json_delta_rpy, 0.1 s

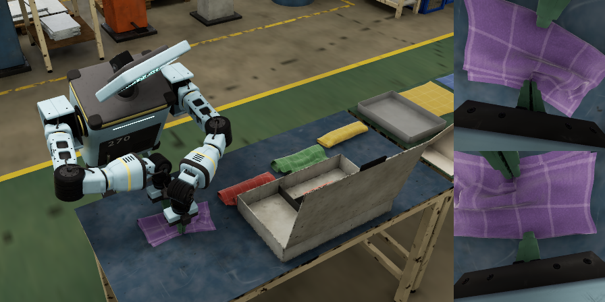R 436 -14 14, 9 0 -100, -1 -100 0, 0. L 553 -13 15, -13 1 -99, 2 100 1, 2. Base. Camera 1649 -501 1272, -67 42 -61, 54 84 -1

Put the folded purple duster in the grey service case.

{"left": {"grip": 0.00}}
